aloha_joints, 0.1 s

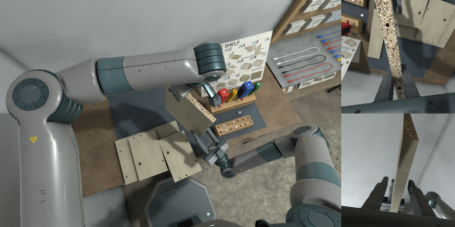R joints 35 50 -112 115 -106 -89 126, 432 -176 1096, 78 37 50, -43 90 0, 50. L joints 102 -3 -90 95 88 -97 122, 547 -123 1249, 25 12 -96, -42 91 0, 18. Torso joints 900. Base. Camera 284 -2 1810, 33 -11 -94, -31 -95 0
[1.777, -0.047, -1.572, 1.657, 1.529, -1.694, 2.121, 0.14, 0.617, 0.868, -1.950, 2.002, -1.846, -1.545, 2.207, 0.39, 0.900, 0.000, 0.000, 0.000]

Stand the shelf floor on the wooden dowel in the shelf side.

[1.778, -0.044, -1.565, 1.654, 1.537, -1.695, 2.118, 0.00, 0.611, 0.871, -1.953, 2.001, -1.853, -1.550, 2.207, 0.39, 0.900, 0.000, 0.000, 0.000]
